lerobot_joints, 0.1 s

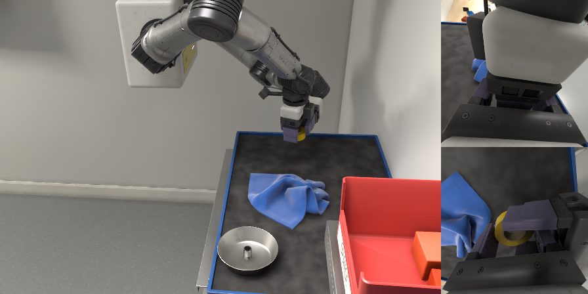R joints -45 136 21 121 109 -40 68, 439 -289 1086, 4 15 -99, 34 93 15, 62. L joints 53 -8 -62 73 98 -55 124, 440 -281 1097, -33 -89 -31, -94 34 0, 61. Torso joints 440. Base. Camera 390 -1378 1699, -13 84 -52, 99 13 -4
{"right_j1.pos": -45.5, "right_j2.pos": 135.5, "right_j3.pos": 21.3, "right_j4.pos": 120.9, "right_j5.pos": 109.2, "right_j6.pos": -39.7, "right_j7.pos": 68.4, "right_grip.pos": 66, "left_j1.pos": 52.7, "left_j2.pos": -8.2, "left_j3.pos": -61.5, "left_j4.pos": 73.0, "left_j5.pos": 98.0, "left_j6.pos": -55.4, "left_j7.pos": 123.7, "left_grip.pos": 65, "t1.pos": 440.5, "forward.pos": 0.0, "left.pos": 0.0, "turn_left.pos": 0.0}

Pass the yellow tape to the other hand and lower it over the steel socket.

{"right_j1.pos": -45.4, "right_j2.pos": 135.6, "right_j3.pos": 21.3, "right_j4.pos": 120.9, "right_j5.pos": 109.2, "right_j6.pos": -39.7, "right_j7.pos": 68.4, "right_grip.pos": 56, "left_j1.pos": 52.7, "left_j2.pos": -8.1, "left_j3.pos": -61.5, "left_j4.pos": 73.1, "left_j5.pos": 97.9, "left_j6.pos": -55.4, "left_j7.pos": 123.8, "left_grip.pos": 77, "t1.pos": 440.5, "forward.pos": 0.0, "left.pos": 0.0, "turn_left.pos": 0.0}
